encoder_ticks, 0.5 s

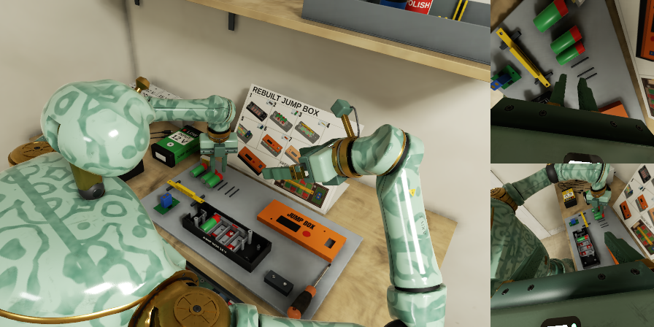R joints 85 50 -35 110 -85 100 -49, 417 -136 384, -5 84 -53, 100 0 -9, 110. L joints 91 37 -79 91 122 -118 -37, 543 200 104, 1 1 -100, 78 -63 0, 22. Torso joints 284. Base. Camera -56 -440 804, 59 52 -61, 69 -72 5
3016,2614,1649,3297,1082,3184,1487,110,3083,2472,1146,3079,3439,705,1630,22,284,0,0,2048

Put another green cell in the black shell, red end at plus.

3016,2614,1649,3297,1082,3184,1487,110,3097,2501,1077,3038,3409,798,2017,78,284,0,0,2048
